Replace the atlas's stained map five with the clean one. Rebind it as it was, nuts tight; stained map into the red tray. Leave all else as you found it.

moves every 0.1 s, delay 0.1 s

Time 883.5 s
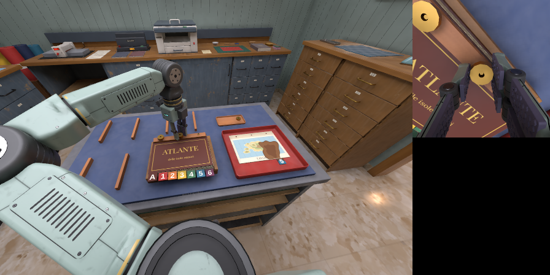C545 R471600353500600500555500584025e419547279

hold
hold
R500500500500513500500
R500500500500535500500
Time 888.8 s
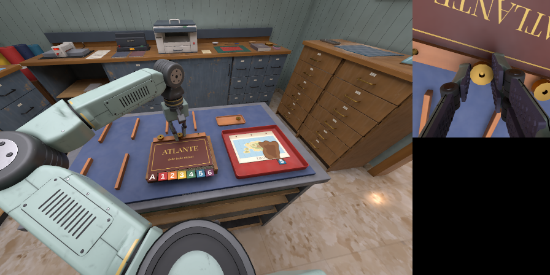C545 R471601353499600500407499463024e418552281

R500499502501548499500
R501499502501548499500
R501499501501538499500
R501499501501522500500
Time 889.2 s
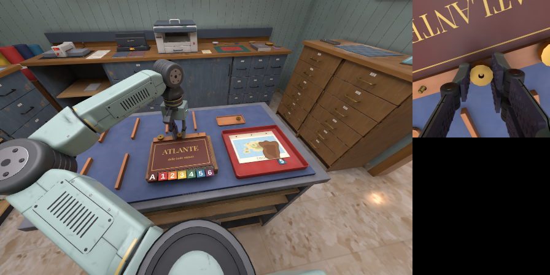C545 R471601353500600499403500525024e417558283

R501499501501509500500
hold
hold
hold
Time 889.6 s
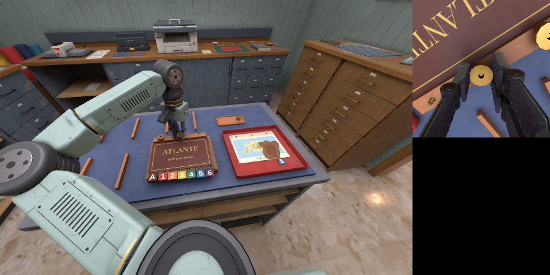C545 R471601352500600500409500542024e417560283

R501499501500502500512
hold
hold
hold
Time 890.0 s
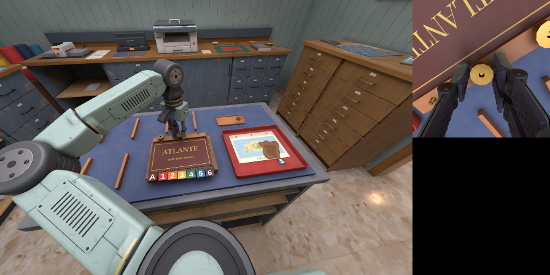C545 R471600353500600500410500543032e417560283

hold
hold
R500495500e501494499
R500486501
R506481505500495500500
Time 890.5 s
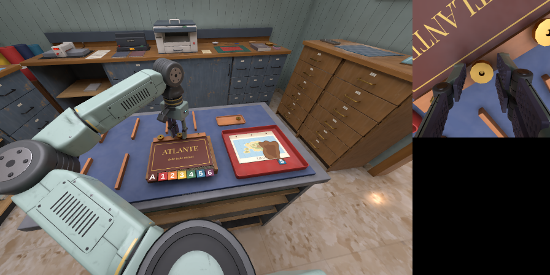C545 R471599353500600500410500544036e417559283

R516483511500486500500
R527488519500477500500
R536493525500472500500
R541497529500471500500
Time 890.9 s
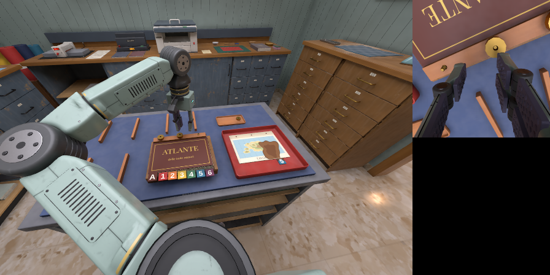C545 R479593358500600500402500522036e422553289

R544499531501471500500
R545499532501471500500
R545500533501470500500
R545500533501470500500
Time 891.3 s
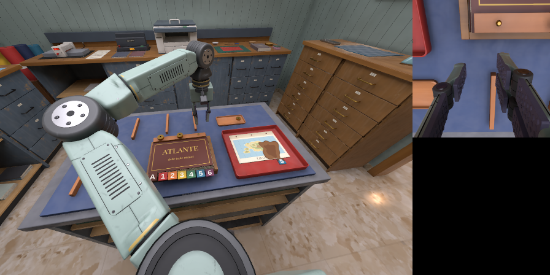C545 R497592371500600500402500481036e435548303

R545501533501470500500
R546500532501470500500
R546500532501470500500
R545501532501471500500
